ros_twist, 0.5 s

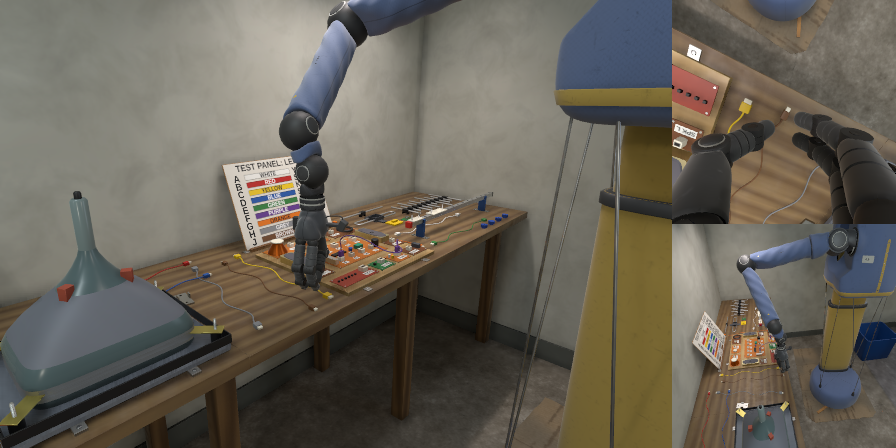R 412 -583 804, 1 1 -100, 85 52 1, 24, tips 0 -24 177, 15 22 178, -15 22 178. Base. Camera 960 195 1232, -59 -75 -29, -78 62 0

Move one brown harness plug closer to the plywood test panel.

twist: {linear: {x: 0.006, y: 0.005, z: -0.030}, angular: {x: -0.01, y: 0.00, z: 0.00}}
gripper: {position: 0.023}
thumb: {thumb_x: 0.000, thumb_y: 0.000, thumb_z: 0.000}
index: {index_x: 0.000, index_y: 0.000, index_z: 0.000}
middle: {middle_x: 0.000, middle_y: 0.000, middle_z: 0.000}
cmd_vel: {linear: {x: 0.000, y: 0.000}, angular: {z: 0.000}}
